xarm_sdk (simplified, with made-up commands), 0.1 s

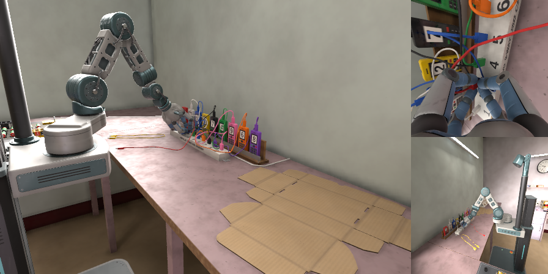R 600 193 57, 65 2 -76, -58 67 -48, 8, tips 0 -18 154, 8 0 151, 0 8 152, -20 0 156. Base. Camera -42 -921 416, 54 79 -30, 83 -56 1
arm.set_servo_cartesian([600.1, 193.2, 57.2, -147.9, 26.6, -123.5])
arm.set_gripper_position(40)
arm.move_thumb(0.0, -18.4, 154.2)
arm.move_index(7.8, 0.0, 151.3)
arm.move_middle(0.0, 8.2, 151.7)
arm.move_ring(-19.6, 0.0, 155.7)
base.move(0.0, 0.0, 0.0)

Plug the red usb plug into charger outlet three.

arm.set_servo_cartesian([600.0, 193.5, 60.1, -148.0, 26.6, -123.5])
arm.set_gripper_position(0)
arm.move_thumb(0.0, 4.1, 141.2)
arm.move_index(-17.2, 0.0, 131.3)
arm.move_middle(0.0, -17.8, 131.2)
arm.move_ring(17.3, 0.0, 129.2)
